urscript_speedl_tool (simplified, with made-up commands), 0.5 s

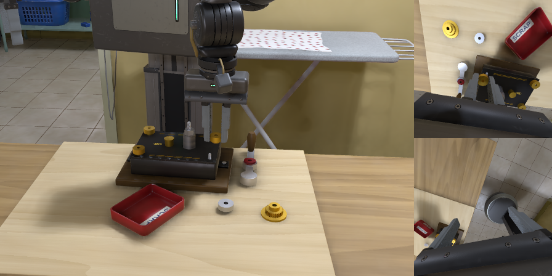R -418 253 1003, 0 100 -1, -48 1 88, 110. L 20 390 791, 0 100 0, -99 0 13, 21. Base. Camera 1390, 0 45 89, 100 -1 0

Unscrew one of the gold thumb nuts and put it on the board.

right: speedl(in_tool([0.000, 0.000, 0.000, 0.00, 0.00, 0.00]), a=5)
right: rq_move(0)
left: speedl(in_tool([0.032, -0.070, 0.045, 0.00, 0.00, 1.94]), a=5)
left: rq_move(255)
set_base([0.000, 0.000, 0.000])
